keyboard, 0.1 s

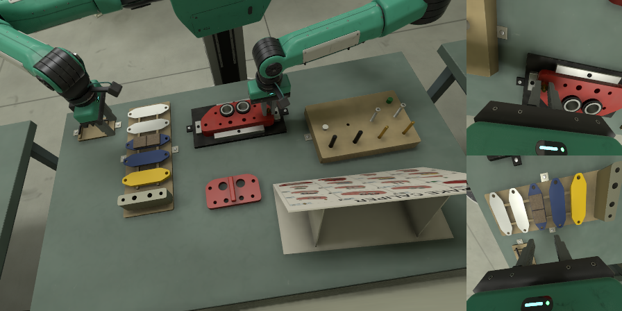R -413 588 418, 0 100 0, 14 0 -99, 41. L 33 678 497, 0 100 0, -99 0 -16, 14. Base. Camera 1541, -10 89 45, 99 11 0

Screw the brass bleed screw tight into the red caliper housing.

L> d1 e12 x14
